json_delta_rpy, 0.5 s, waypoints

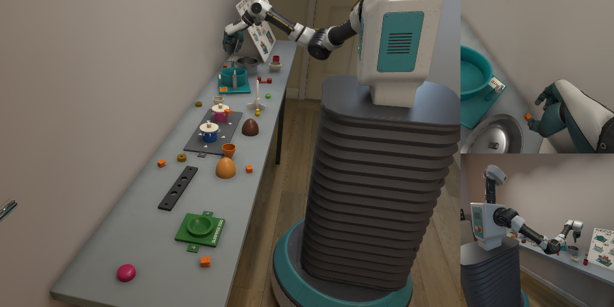R 583 -493 906, 13 -13 -98, 95 30 9, 18, tips 15 23 124, 15 70 125, 7 43 74, -10 40 66, -21 39 59. Base. Camera 217 1096 1403, 19 -82 -55, -97 -23 0

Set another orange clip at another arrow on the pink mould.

{"arm": {"position": {"x": 13.8, "y": -58.0, "z": -53.3}, "rotation": {"roll": 2.8, "pitch": -0.6, "yaw": -12.5}, "thumb": {"thumb_x": 0.2, "thumb_y": -0.1, "thumb_z": 0.0}, "index": {"index_x": -0.1, "index_y": 0.1, "index_z": 0.0}, "middle": {"middle_x": -0.1, "middle_y": 0.2, "middle_z": -0.5}, "ring": {"ring_x": -0.1, "ring_y": 0.0, "ring_z": 0.0}, "little": {"little_x": 0.0, "little_y": 0.1, "little_z": 0.2}}, "base": {"forward": 0.0, "left": 0.1, "turn_left": 0.0}}
